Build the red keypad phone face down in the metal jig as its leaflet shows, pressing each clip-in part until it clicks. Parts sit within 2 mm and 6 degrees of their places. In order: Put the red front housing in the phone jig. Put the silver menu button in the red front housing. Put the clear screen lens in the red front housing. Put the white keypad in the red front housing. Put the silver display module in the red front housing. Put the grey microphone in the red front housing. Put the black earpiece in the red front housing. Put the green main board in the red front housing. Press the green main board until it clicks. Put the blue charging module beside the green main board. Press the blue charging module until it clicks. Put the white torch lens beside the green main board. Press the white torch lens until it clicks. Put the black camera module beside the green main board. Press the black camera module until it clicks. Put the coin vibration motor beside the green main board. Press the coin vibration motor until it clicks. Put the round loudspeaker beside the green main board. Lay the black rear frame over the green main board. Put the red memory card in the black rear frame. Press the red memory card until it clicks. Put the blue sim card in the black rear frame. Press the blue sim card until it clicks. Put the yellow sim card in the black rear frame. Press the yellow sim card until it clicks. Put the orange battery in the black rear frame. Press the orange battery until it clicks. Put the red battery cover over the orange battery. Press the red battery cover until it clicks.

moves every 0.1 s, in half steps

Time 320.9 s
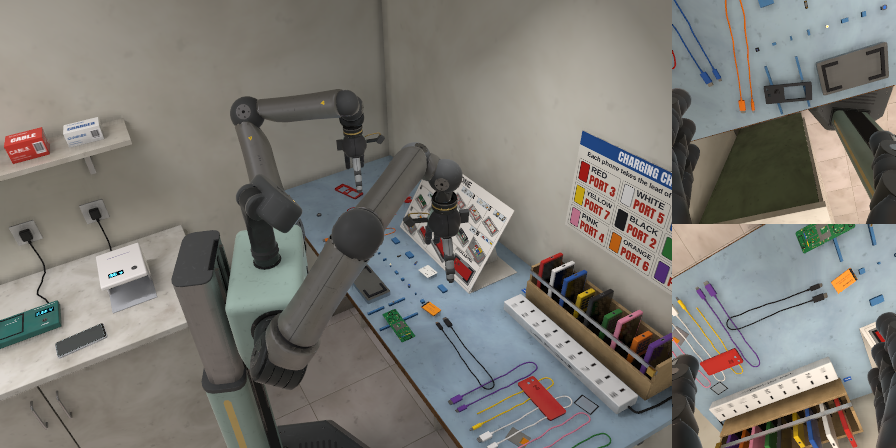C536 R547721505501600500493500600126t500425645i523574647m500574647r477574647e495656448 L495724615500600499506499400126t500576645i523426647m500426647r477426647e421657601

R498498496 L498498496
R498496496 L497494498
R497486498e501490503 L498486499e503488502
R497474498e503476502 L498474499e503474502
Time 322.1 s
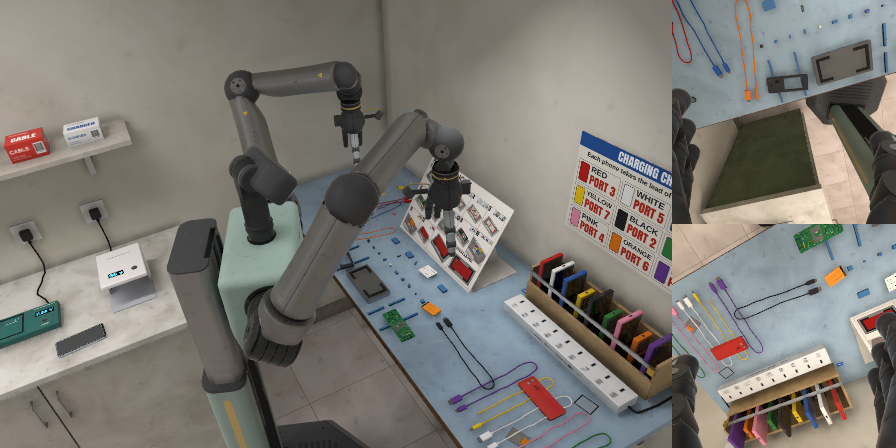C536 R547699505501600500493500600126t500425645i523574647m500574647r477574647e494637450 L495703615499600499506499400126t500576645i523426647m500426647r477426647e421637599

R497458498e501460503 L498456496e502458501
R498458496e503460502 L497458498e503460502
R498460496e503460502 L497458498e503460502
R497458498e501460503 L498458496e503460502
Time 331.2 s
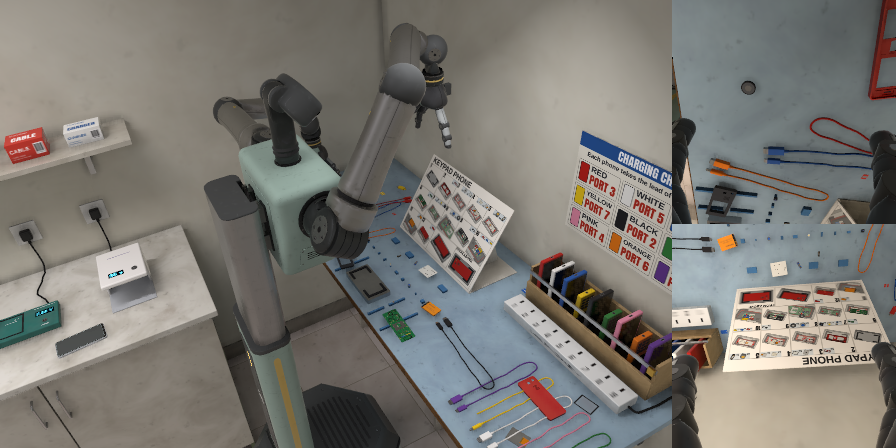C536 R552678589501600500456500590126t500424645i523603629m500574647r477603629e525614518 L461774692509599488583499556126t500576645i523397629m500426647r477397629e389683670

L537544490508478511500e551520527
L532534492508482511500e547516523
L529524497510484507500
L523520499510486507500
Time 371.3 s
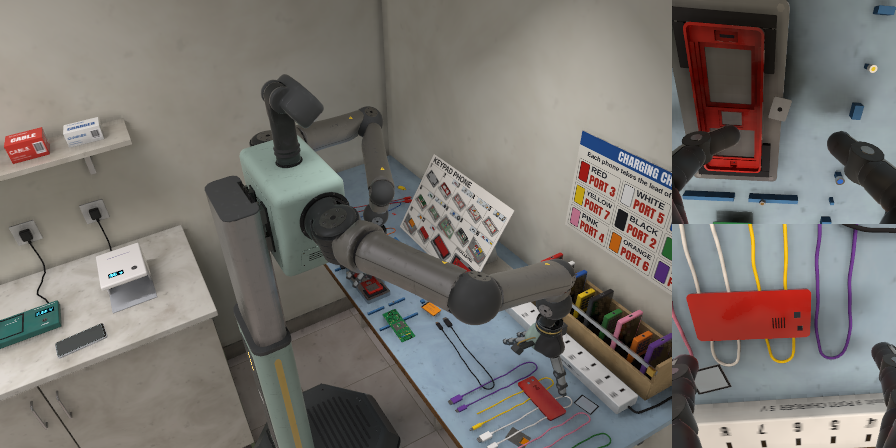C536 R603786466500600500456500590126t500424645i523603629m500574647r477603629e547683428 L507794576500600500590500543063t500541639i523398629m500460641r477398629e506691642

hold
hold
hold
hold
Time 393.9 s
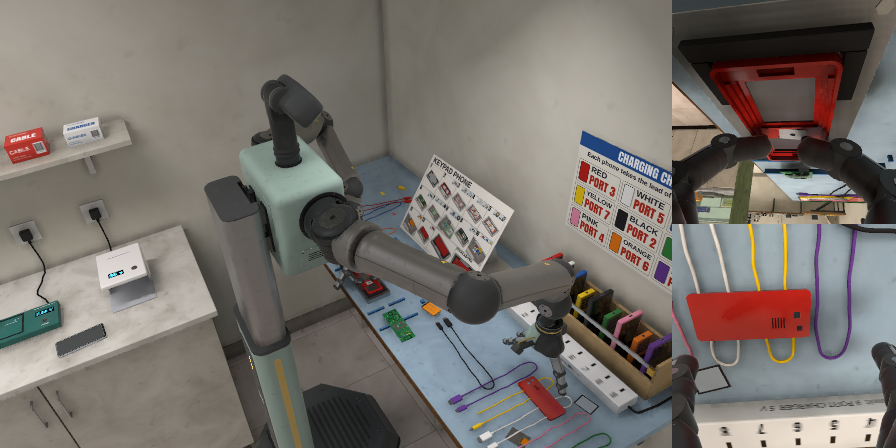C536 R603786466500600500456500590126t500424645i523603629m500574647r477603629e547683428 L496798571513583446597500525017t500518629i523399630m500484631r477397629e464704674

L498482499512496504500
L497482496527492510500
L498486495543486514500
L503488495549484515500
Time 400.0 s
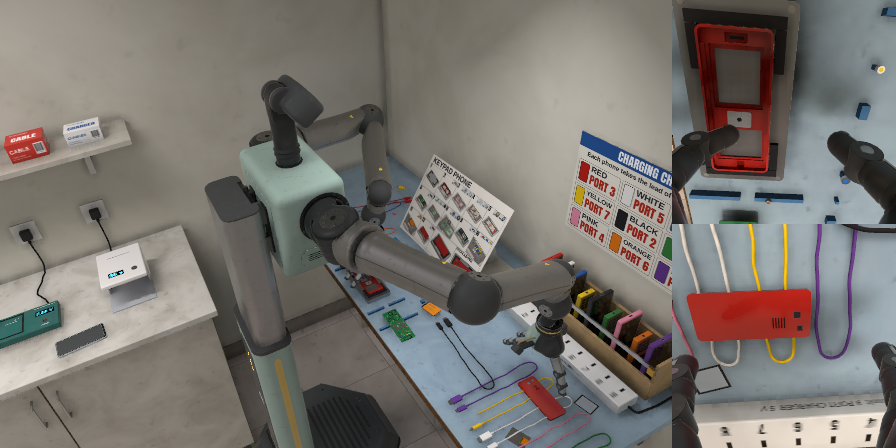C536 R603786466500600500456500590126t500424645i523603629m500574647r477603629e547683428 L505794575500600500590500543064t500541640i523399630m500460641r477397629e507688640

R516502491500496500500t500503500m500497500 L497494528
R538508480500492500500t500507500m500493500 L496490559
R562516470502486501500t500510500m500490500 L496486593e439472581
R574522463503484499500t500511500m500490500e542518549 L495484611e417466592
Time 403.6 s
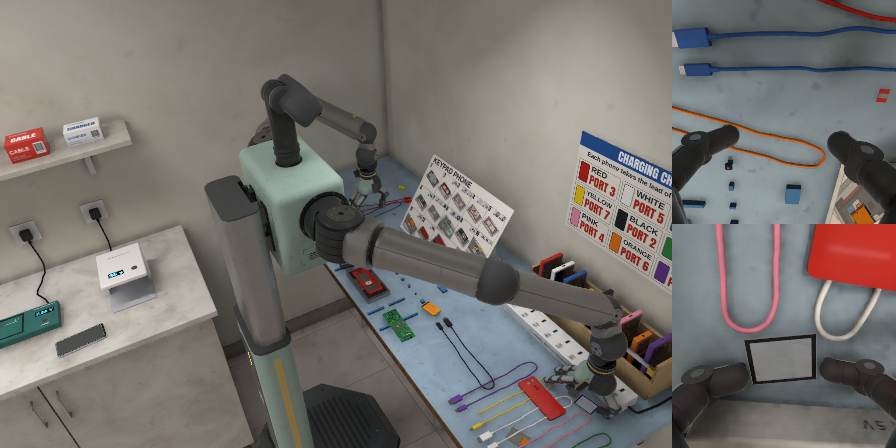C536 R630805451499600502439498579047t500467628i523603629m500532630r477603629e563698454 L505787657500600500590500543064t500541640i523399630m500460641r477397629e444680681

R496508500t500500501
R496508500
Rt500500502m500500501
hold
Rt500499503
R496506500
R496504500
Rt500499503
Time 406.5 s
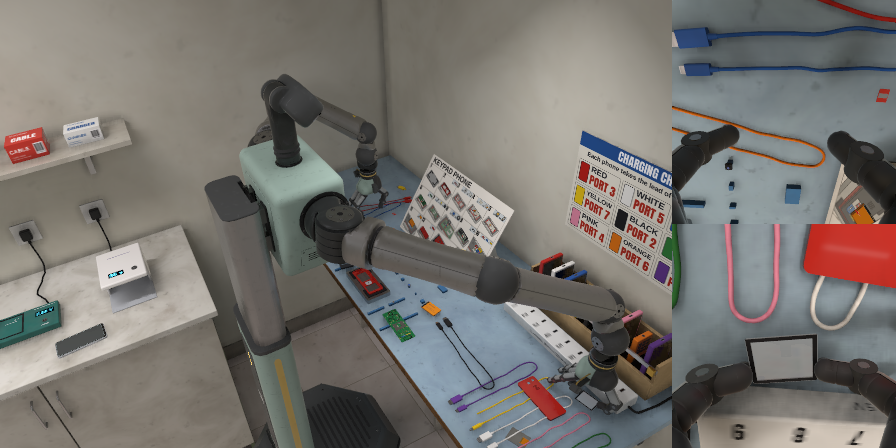C536 R629801451499600502439498579041t500470629i523592638m500528630r477593638e562695452 L505787657500600500590500543064t500541640i523399630m500460641r477397629e444680681

R497498501
Ri500497502r500500499
Ri500496502
hold
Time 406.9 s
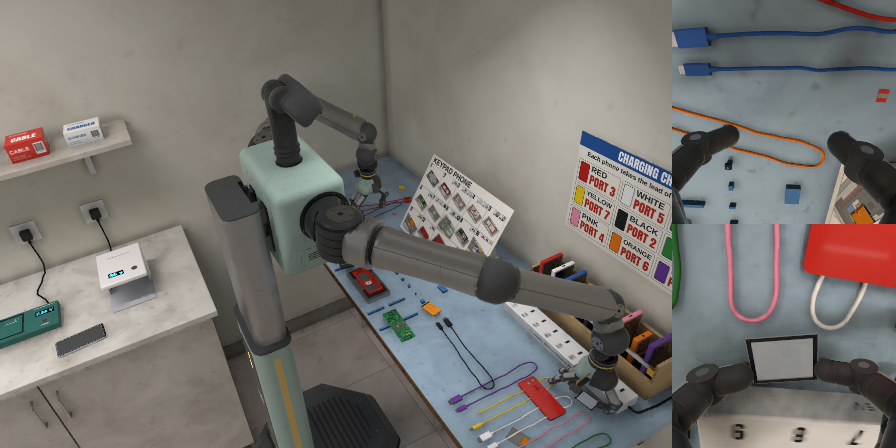C536 R630801451499600502439497579041t500470629i523589640m500528630r477590639e562695452 L505787657500600500590500543064t500541640i523399630m500460641r477397629e444680681

R485492510
R467482528i500497501m500495499
R445474548500502500500
R426474567
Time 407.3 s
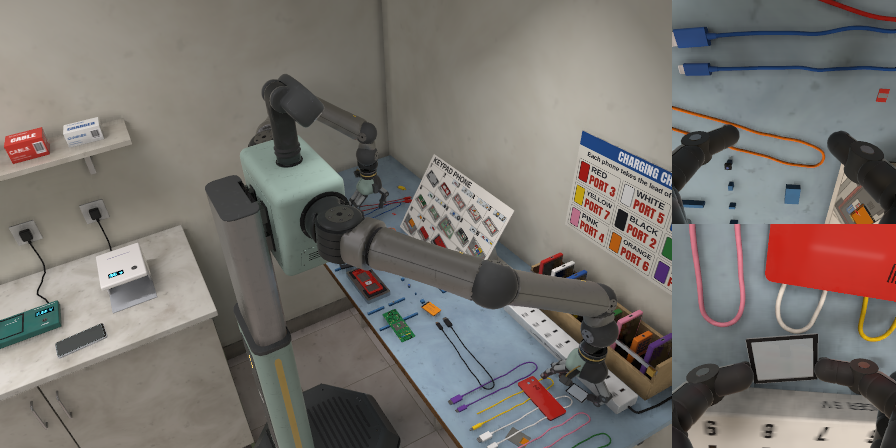C536 R623798457499600502440498580041t500470629i523584642m500528631r477588641e558691444 L505787657500600500590500543064t500541640i523399630m500460641r477397629e444680681

R416478577500504500500
R412482584500504500500
R410484583500504500500
R410486583e493492487
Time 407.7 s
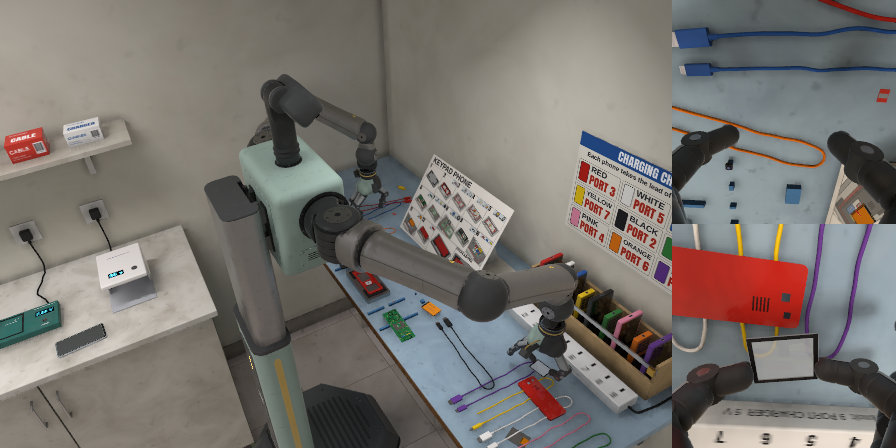C536 R604794475500600502442499582041t500470629i523584642m500529631r477588641e552689434 L505787657500600500590500543064t500541640i523399630m500460641r477397629e444680681

R409488581501504503500e502494501 Le508496498
R408488582501504503500e509498509
R412490580500504500500e514498516
R411492582500504500500
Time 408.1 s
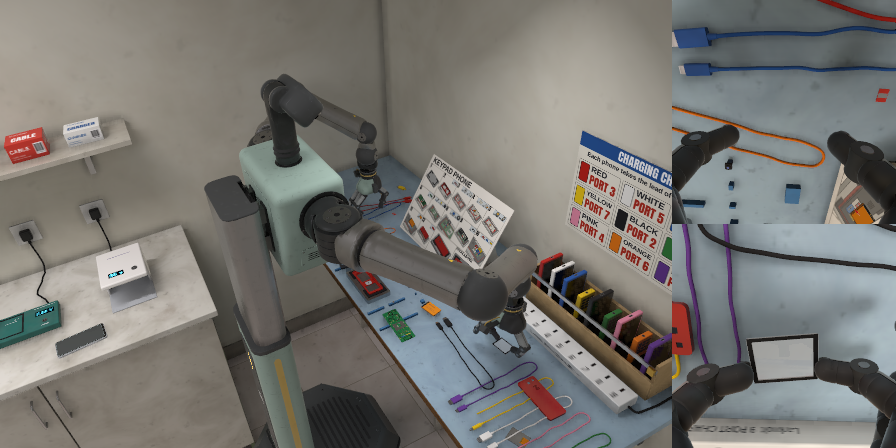C536 R585792493500600501445499583041t500470629i523584642m500529631r477588641e552687435 L505787657500600500590500543064t500541640i523399630m500460641r477397629e444679681

R411492582
R408492582499504502500
R412494580
R411494582500504500500e541506572
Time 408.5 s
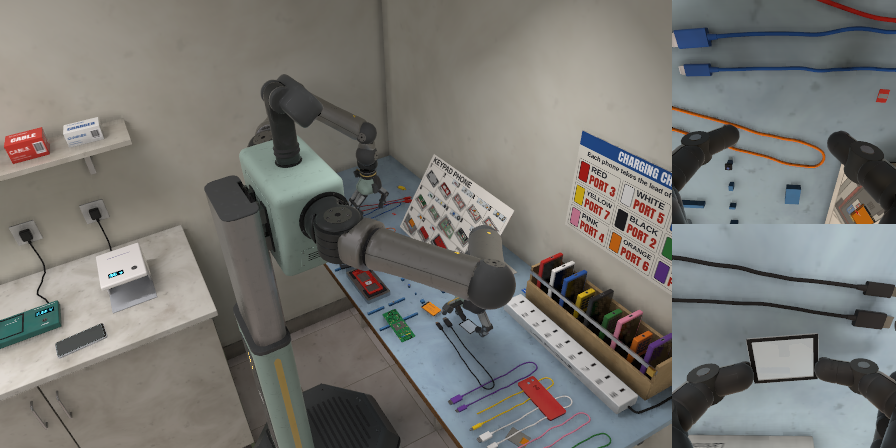C536 R566791512500600501447499585041t500470629i523584642m500529631r477588641e559689444 L505787657500600500590500543064t500541640i523399630m500460641r477397629e444679681

R411494582502504501500e541504585
R409494581502504501500e539506596
R409496581500504500500e539506609
R410496583500504500500e534496632
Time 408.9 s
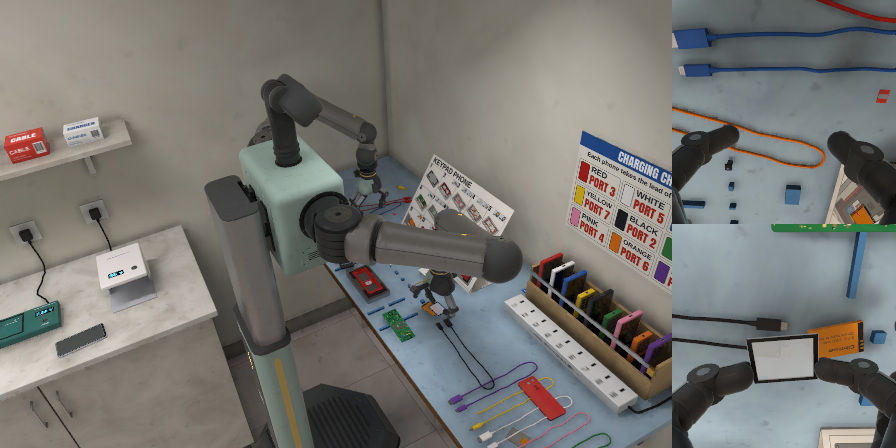C536 R546790530500600501450499586041t500470629i523584642m500529631r477588641e568690465 L505787657500600500590500543064t500541640i523399630m500460641r477397629e444679681

R411498582499504502500e523498639
R413498578499504502500e510494642
R409498581500506500500e497488655
R412498580e482498647
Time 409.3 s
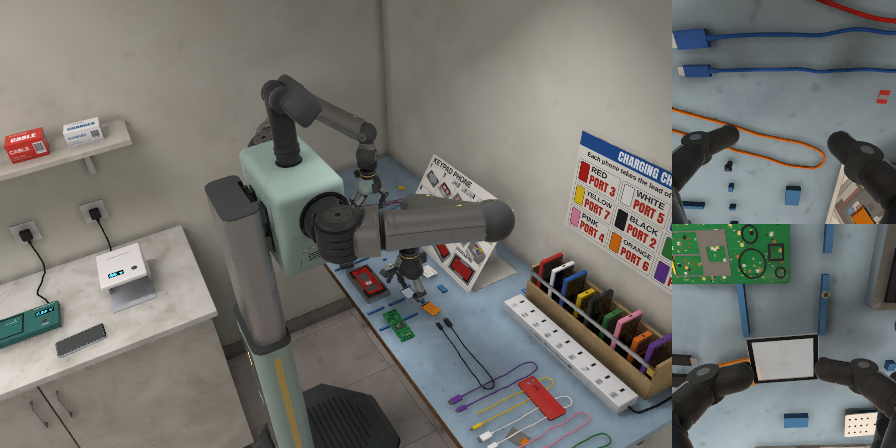C536 R526790549500600501453500588041t500470629i523584642m500529631r477588641e571688499 L505787657500600500590500543064t500541640i523399630m500460641r477397629e444679681

R412502580500504500500e469494642
R410506579499504502500e455494639 L499498497
R412508580500504500500e445506627
R416510577502504501500e441520607
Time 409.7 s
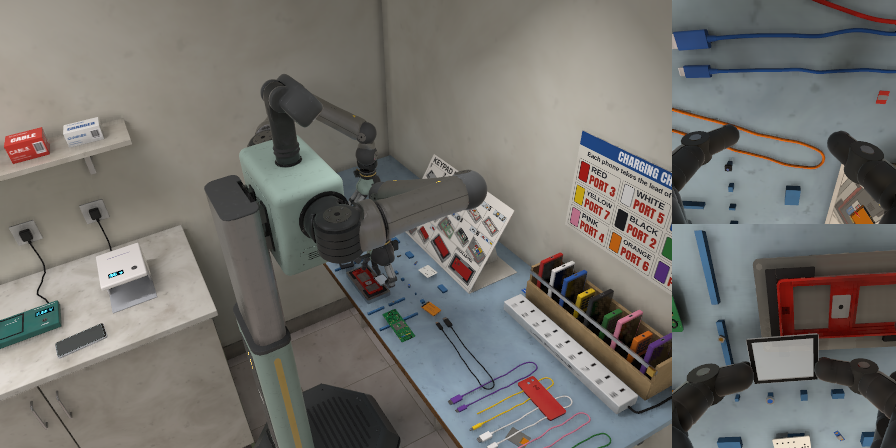C536 R507791567500600500455500589041t500470629i523584642m500529631r477588641e561688529 L504787657500600500590500543064t500541640i523399630m500460641r477397629e444679681

R423518568502504501500
R441526550
R464522529
R485510510
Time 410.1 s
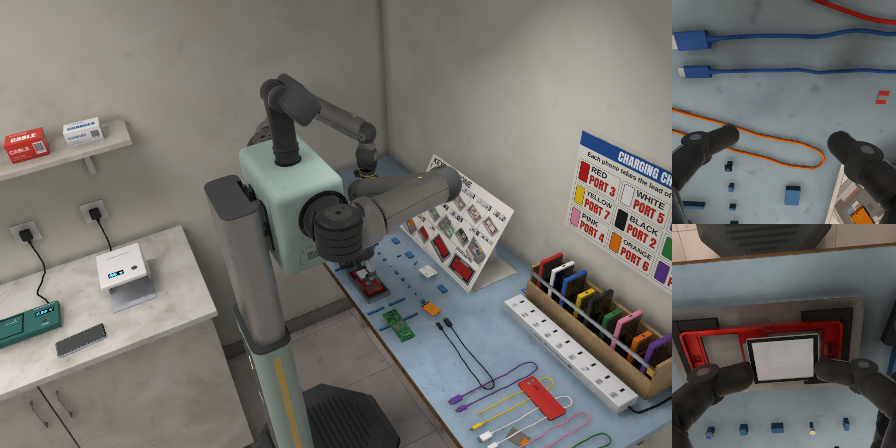C536 R495796579500600500457500590041t500470629i523584642m500529631r477588641e551694544 L504787657500600500590500543064t500541640i523399630m500460641r477397629e445679681

hold
hold
hold
hold
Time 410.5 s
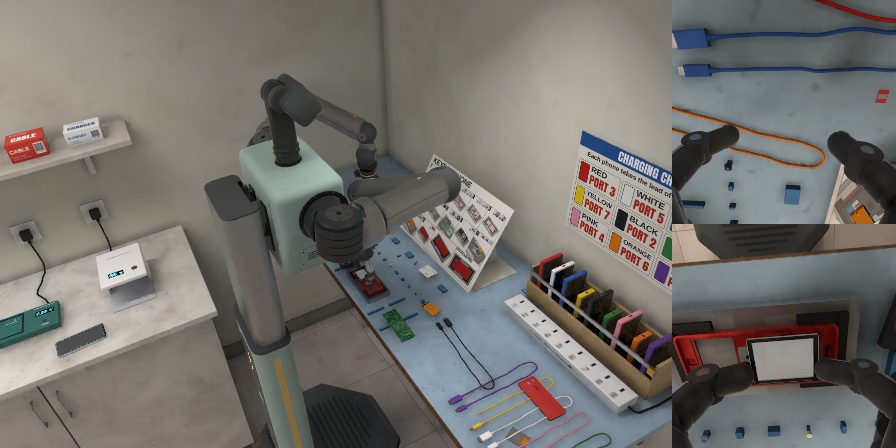C536 R494796579500600500457500590041t500470629i523584642m500529631r477588641e550694544 L505787657500600500590500543064t500541640i523399630m500460641r477397629e445679681

hold
hold
R500498496
R503500495
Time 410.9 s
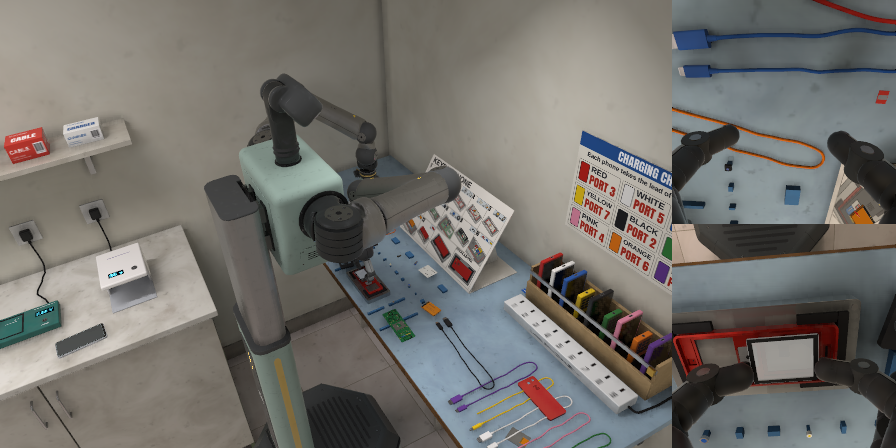C536 R494796579500600500457500590041t500470629i523584642m500529631r477588641e551694544 L505787657500600500590500543064t500541640i523399630m500460641r477397629e445679681

R503500495
hold
hold
R498504504
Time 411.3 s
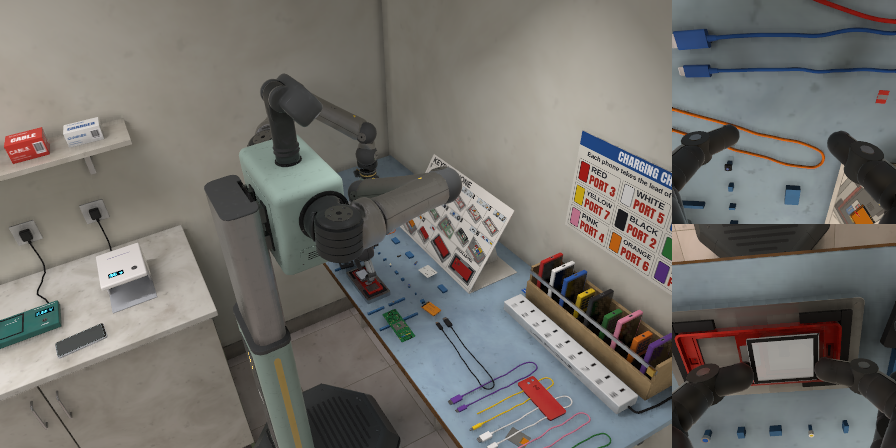C536 R494797579500600500457500590041t500470629i523584642m500529631r477588641e551694544 L505787657500600500590500543064t500541640i523399630m500460641r477397629e445679681

R500508509t500503499i500501500m500495499
R502510508i500503499m500496499r500506496
R502510505t500502499i500504498r500507495
Ri500504498m500497499r500507495
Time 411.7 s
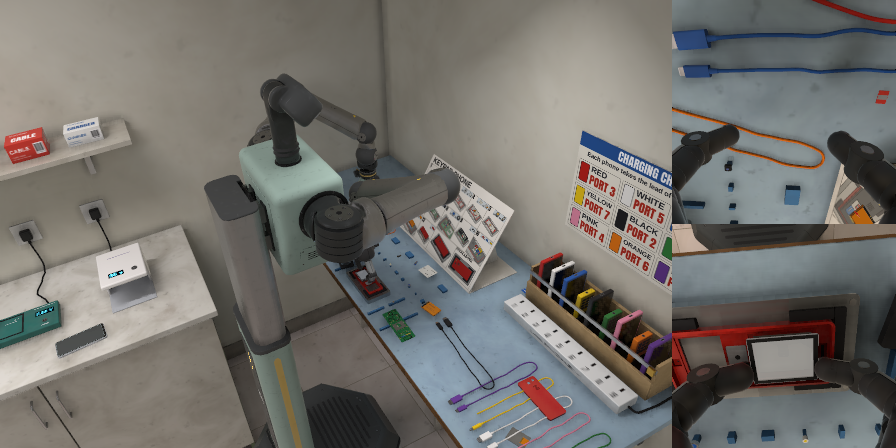C536 R495799581500600500457500590041t500470629i523587640m500528631r477591638e550696545 L505787657500600500590500543064t500541640i523399630m500460641r477397629e445679681

Ri500504497r500505496
Ri500504497r500505496
Ri500504497
Ri500504498
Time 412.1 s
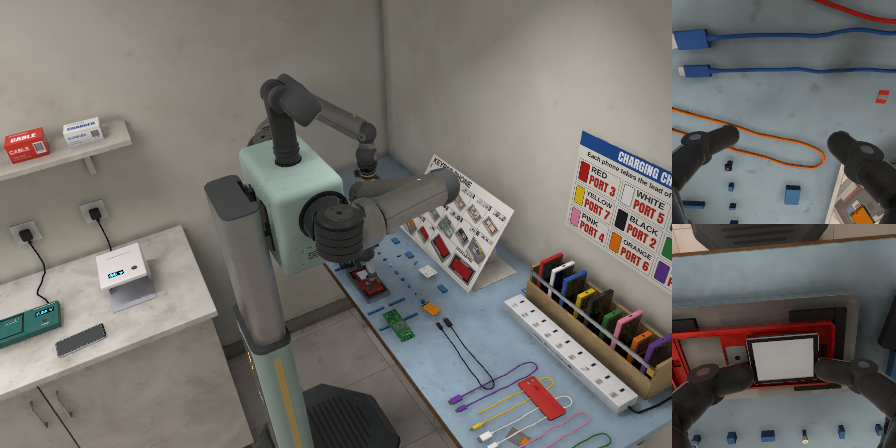C536 R495799581500600500457500590041t500470629i523592637m500529631r477593637e550696545 L505787657500600500590500543064t500541640i523399630m500460641r477397629e445679681

Rr500504496
R499500497i500502499
R501504498
R501506498r500505496
hold
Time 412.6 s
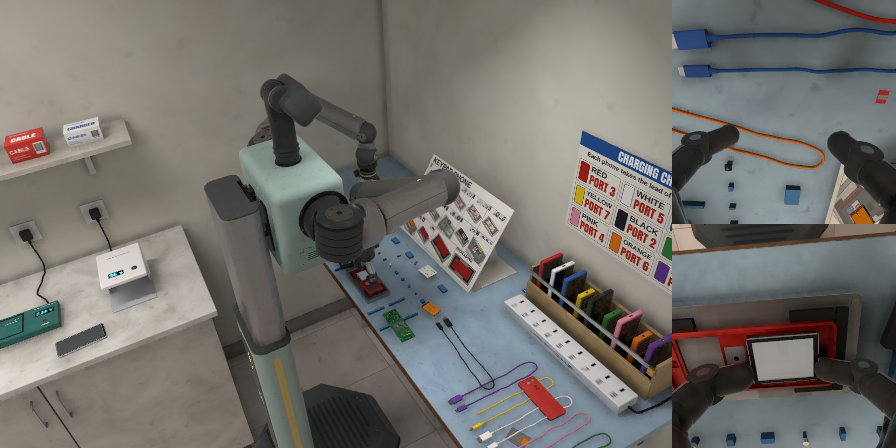C536 R495800581500600500457500590041t500470629i523594636m500529631r477593637e550696545 L505787657500600500590500543064t500541640i523399630m500460641r477397629e445679681

hold
hold
Rt500501500m500499500r500501499
Rt500500501m500499500r500499501
Rt500499500m500501500
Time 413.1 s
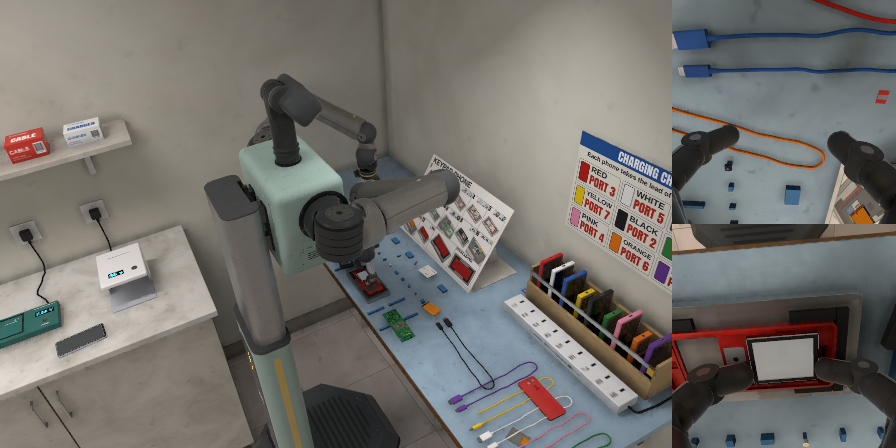C536 R495800581500600500457500590041t500470629i523594636m500528631r477593637e550697545 L505787657500600500590500543064t500541640i523399630m500460641r477397629e445679681

hold
Rt500498500i500501499m500502500r500502498
Rt500496501i500505497m500504501r500505496
Ri500506495
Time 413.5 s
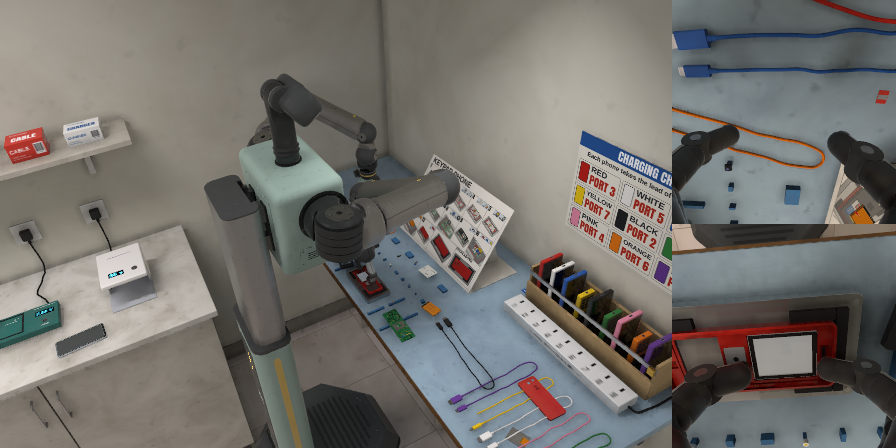C536 R495800581500600500457500590045t500468629i523596634m500530631r477594636e550697545 L505787657500600500590500543064t500541640i523399630m500460641r477397629e445679681

Ri500506495r500504497
Rr500505496
Rm500503500r500505496
R499494497
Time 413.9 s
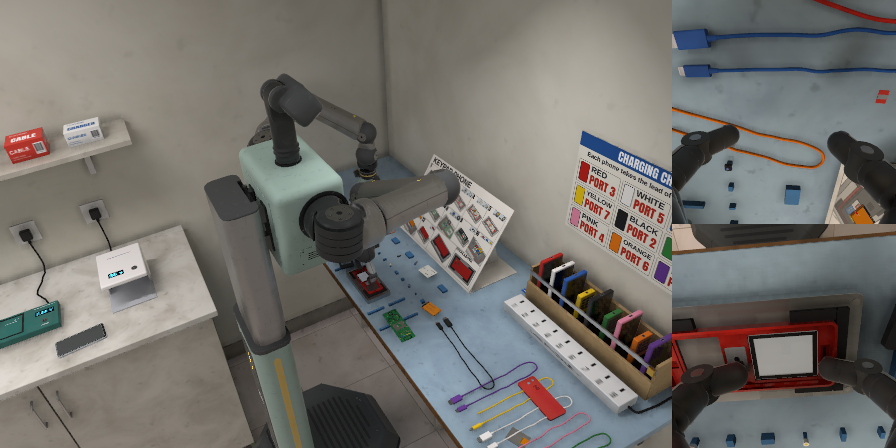C536 R495800581500600501457499590048t500466630i523601630m500532632r477600632e550696545 L505787657500600500590500543064t500541640i523399630m500460641r477397629e445679681

R499484497m500503500
R499482497m500501500
Ri500501499r500502498
R499496497m500499500
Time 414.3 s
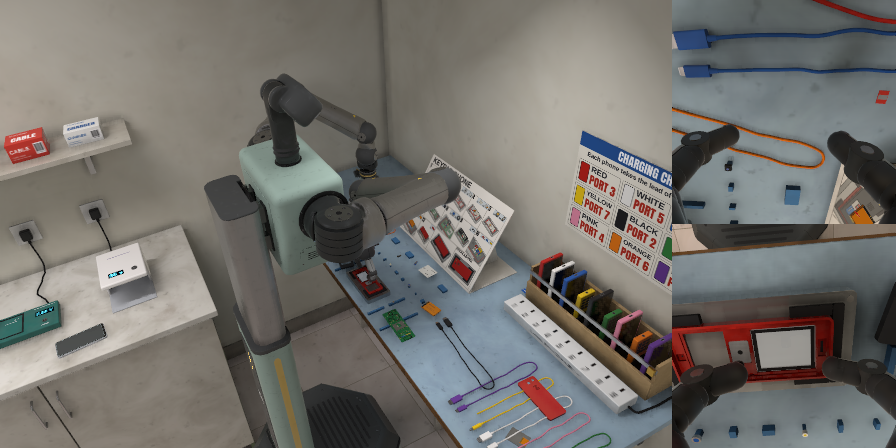C536 R495797581500600500457500590050t500466630i523602630m500533632r477600631e550695544 L505787657500600500590500543064t500541640i523399630m500460641r477397629e445679681

Ri500501499r500502498
Rr500503497
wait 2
R526496498t500500499
R556492501500498500500r500504496
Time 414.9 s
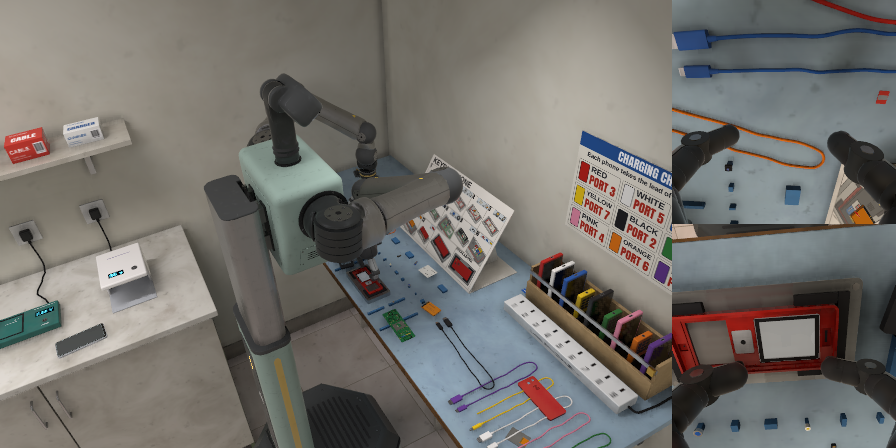C536 R499797581500600500457500590049t500466630i523602629m500533632r477600632e552694543 L504787657500600500590500543064t500541640i523399630m500460641r477397629e445679681

R588488502500496500500e535472455
R611488500500494500500e543464441
R622488502500492500500
R623490503500492500500
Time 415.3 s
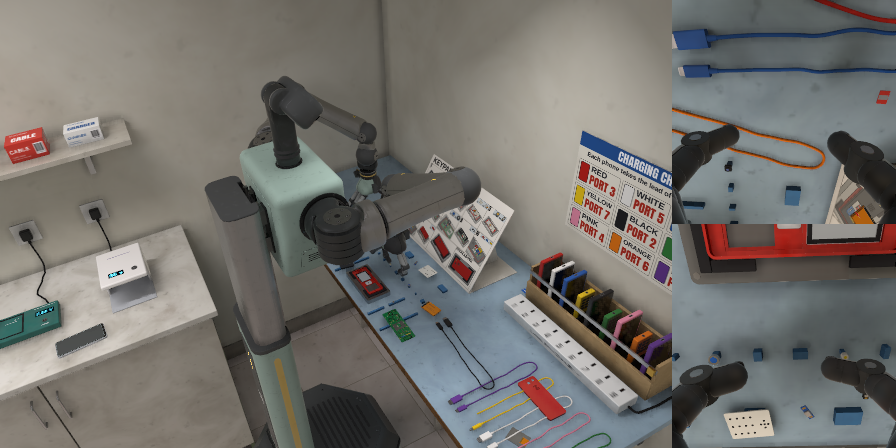C536 R524794582500600500452500588049t500466629i523602629m500533632r477600631e560688531 L505787657500600500590500543064t500541640i523399630m500460641r477397629e444680681

R621496503500494500500
R613506501500494500500e516490466
R589516502501494498500e509496482
R563522502501496498500
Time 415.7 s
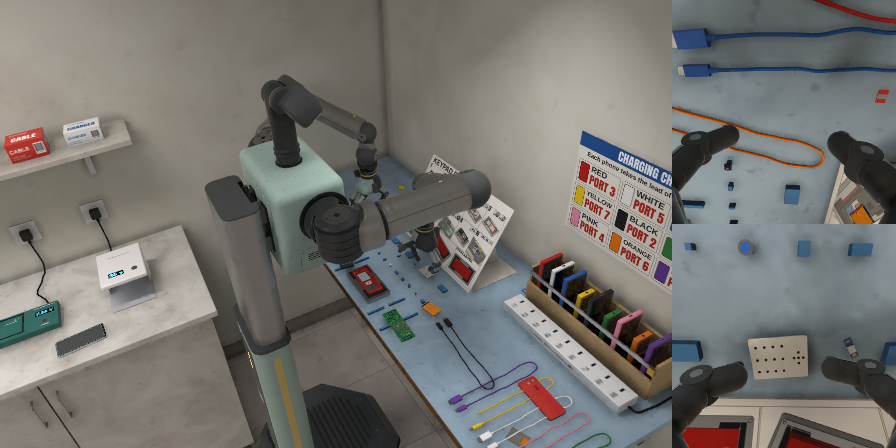C536 R546797583500600500448500585049t500466629i523602629m500533632r477600631e564685523 L505787657500600500590500543064t500541640i523399630m500460641r477397629e444679681

R530516498
hold
R497500496
hold
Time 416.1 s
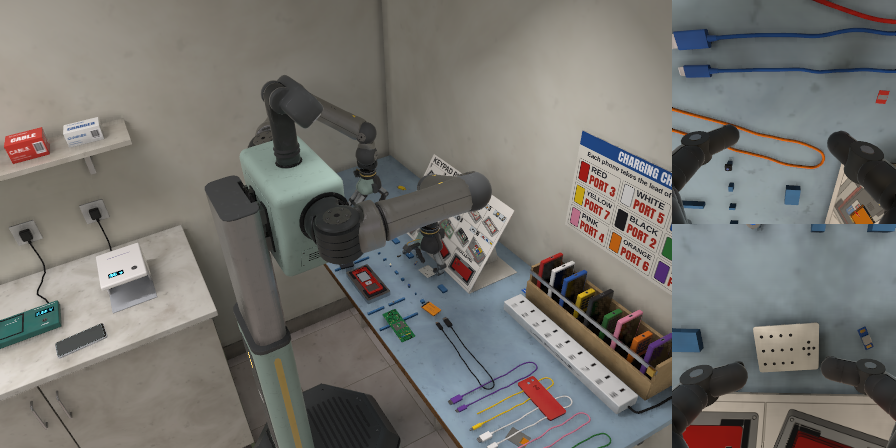C536 R549798583500600500448500585049t500466629i523602629m500533632r477600631e564687522 L504787657500600500590500543064t500541640i523399630m500460641r477397629e444679681

hold
hold
R499512502
R501524507500502500500
R500522504
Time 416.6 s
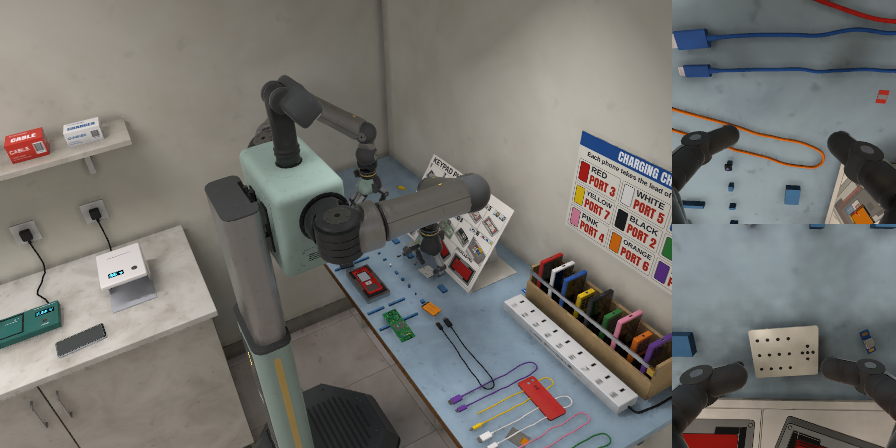C536 R549801584500600500448500586049t500466629i523602629m500533632r477600631e564689524 L505787657500600500590500543064t500541640i523399630m500460641r477397629e444680681

R499516502
R499508497
hold
hold
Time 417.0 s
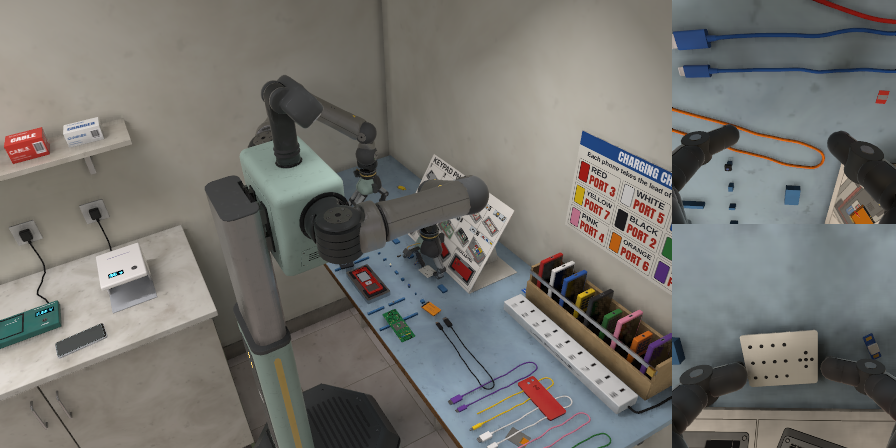C536 R549804584500600500449500586049t500466629i523602629m500533632r477600631e564690524 L505787657500600500590500543064t500541640i523399630m500460641r477397629e444679681

hold
Rt500501500m500498499r500502498
Rt500504500m500495499
hold
Rm500495500r500503497
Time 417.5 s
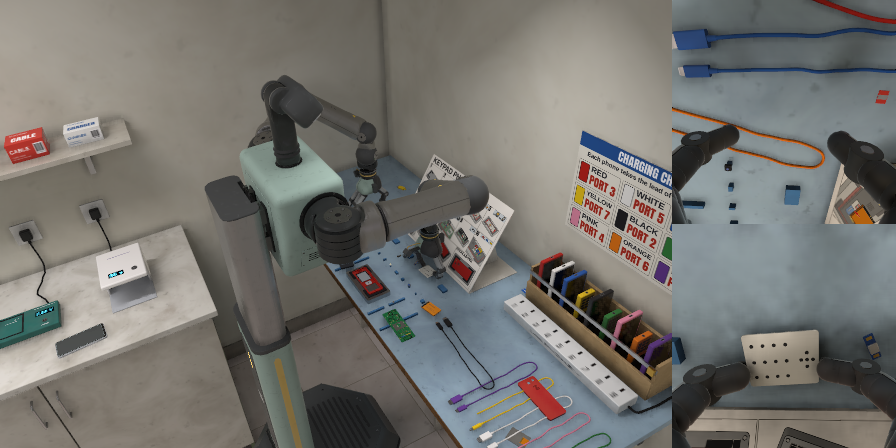C536 R549803584500600500449500586044t500468629i523602629m500530631r477599632e564690524 L505787657500600500590500543064t500541640i523399630m500460641r477397629e444679681

Rt500499501m500499500
Ri500498502m500498499r500502498
Ri500497503r500501499
Rt500502499m500496499r500501499
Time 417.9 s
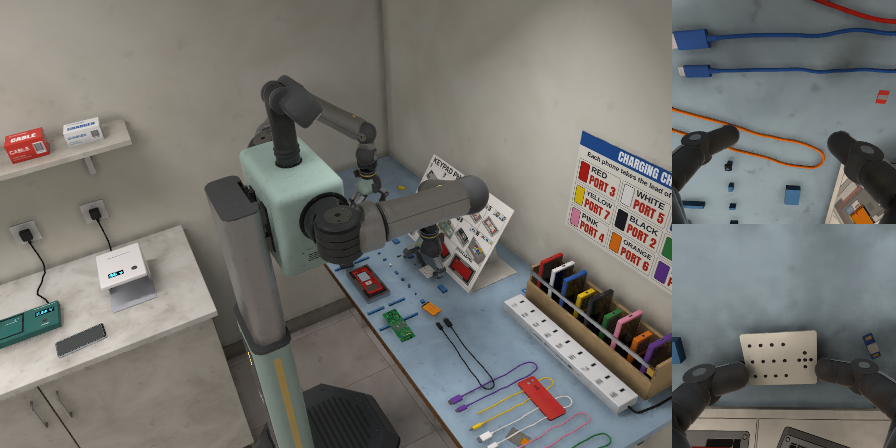C536 R549803584500600500449500586044t500467630i523600631m500528630r477598633e564690524 L505787657500600500590500543064t500541640i523399630m500460641r477397629e444679681

Ri500496504r500501499
R499500497i500496503m500497500
Ri500497502
Ri500499500r500502498
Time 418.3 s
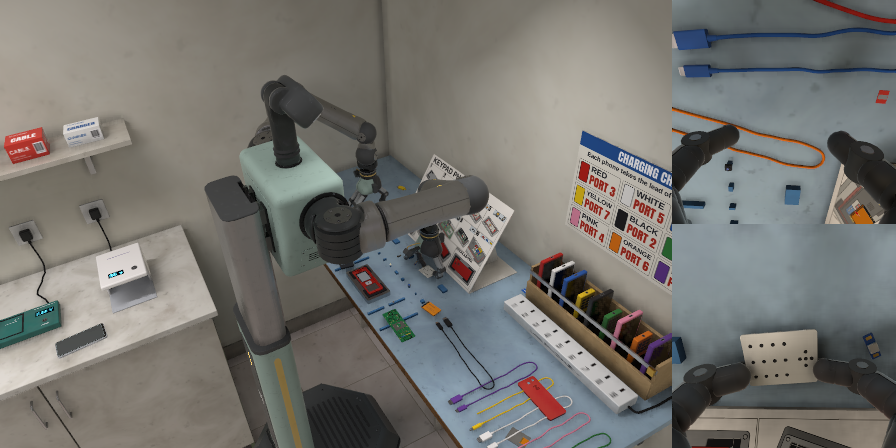C536 R549803584500600500449500586041t500468629i523596634m500527630r477596634e564690524 L505787657500600500590500543064t500541640i523399630m500460641r477397629e444679681

Ri500499500
hold
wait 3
R499494497
R499486497
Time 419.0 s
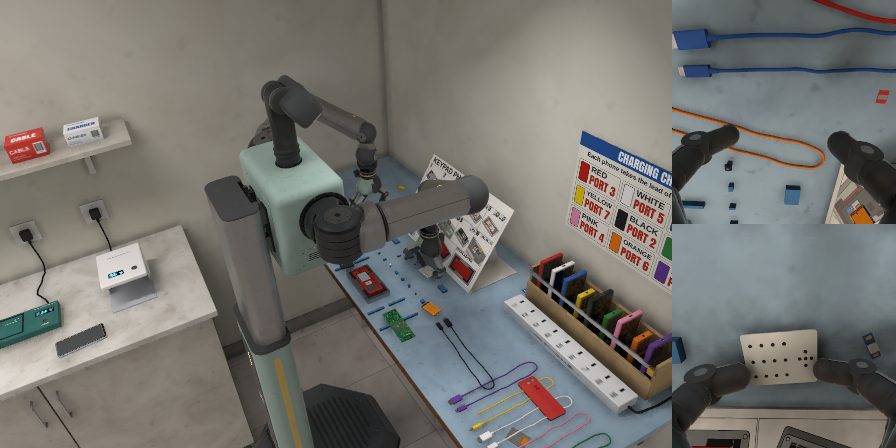C536 R549803584500600500449500586041t500468629i523595635m500527630r477595636e564690524 L505787657500600500590500543064t500541640i523399630m500460641r477397629e444680681

R499476497
R499470497
R498480499
R498492499t500502500m500498500
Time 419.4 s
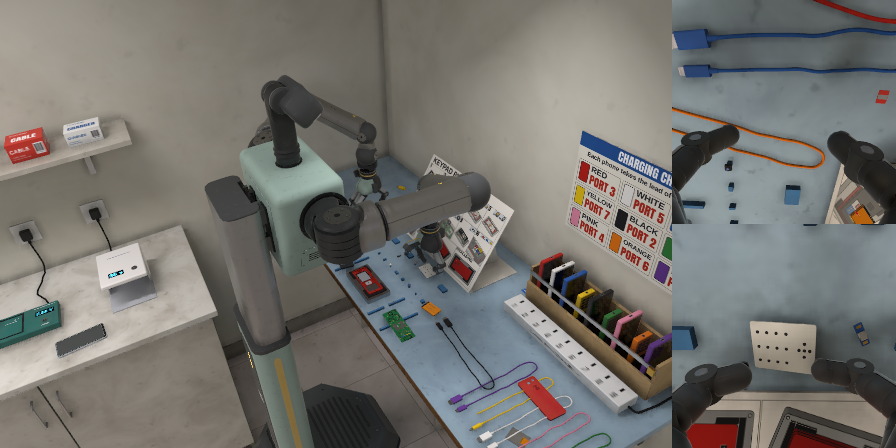C536 R549798584500600500449500586039t500469629i523595635m500526630r477595636e564687523 L505787657500600500590500543064t500541640i523399630m500460641r477397629e444679681

Rm500498500
Rt500502500i500507495m500499500r500508493
Rt500505500m500496500
Rt500506500i500506495m500495501
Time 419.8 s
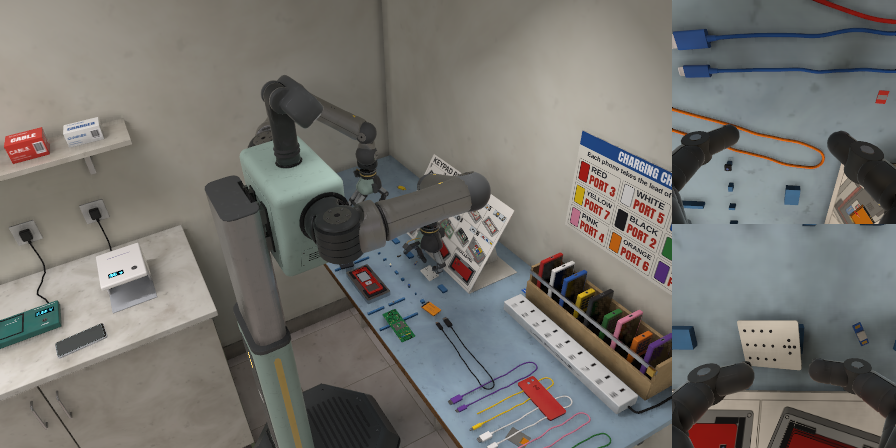C536 R549798584500600500449500586036t500471629i523598632m500524630r477596635e564687523 L505787657500600500590500543064t500541640i523399630m500460641r477397629e444679681

hold
Rt500504500m500495500
Rt500503500m500495500
Rt500503500m500494500
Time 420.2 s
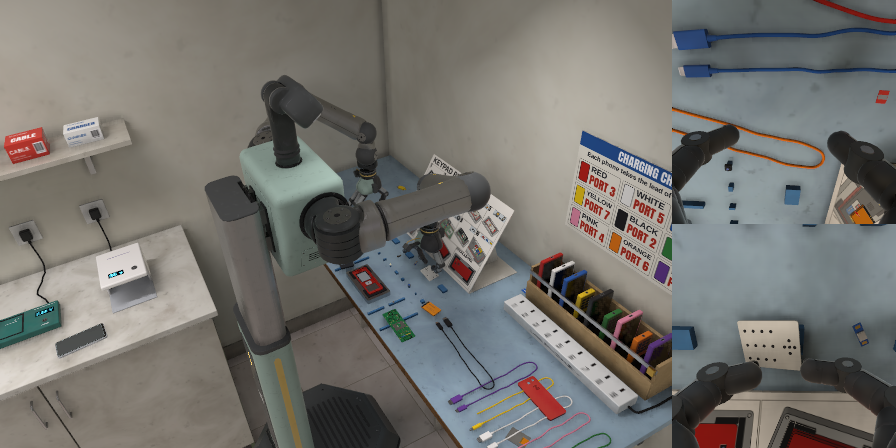C536 R549798584500600500449500586025t500476629i523602629m500519631r477599632e564687523 L505787657500600500590500543064t500541640i523399630m500460641r477397629e444679681

Rt500504500m500495500
Rt500504500m500495500
Rt500505499m500495499
Rt500505499m500495500
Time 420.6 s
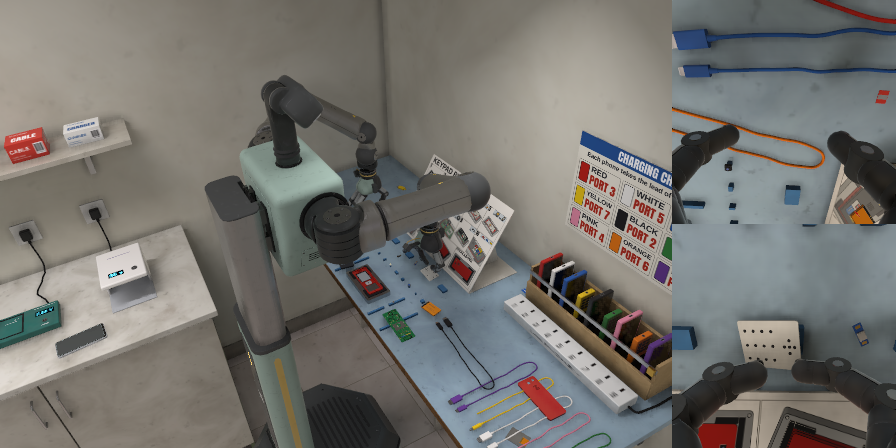C536 R549798584500600500449500586016t500479630i523602629m500513631r477599632e564687523 L505787657500600500590500543064t500541640i523399630m500460641r477397629e444679681

Rt500505499m500495500
Rt500505500m500495500
Rt500504500m500495500
Rt500505500
